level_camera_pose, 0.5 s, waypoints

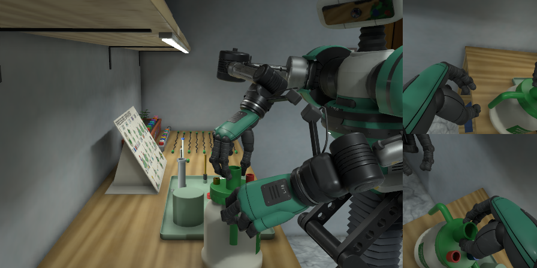R 73 243 774, 1 100 0, -88 1 -48, 26, tips 15 25 124, 24 66 126, 6 67 125, -10 40 64, -22 39 58. L 84 264 600, -9 69 72, 98 -7 18, 27, tips 15 -26 124, 24 -68 125, 6 -68 125, -10 -41 66, -21 -39 60. Base. Camera 474, 0 20 98, 100 -1 0
R518561443501600500412501452026t500500500i500500500m500500500r500500500l500500500 L521566400491569572598493518027t500500500i500500500m500500500r500500500l500500500 B500500500

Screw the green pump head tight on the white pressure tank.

R517557442501600500419501442011t504537485i497480493m500484493r500500494l501501495 L521566400491569572598493519027l501500500
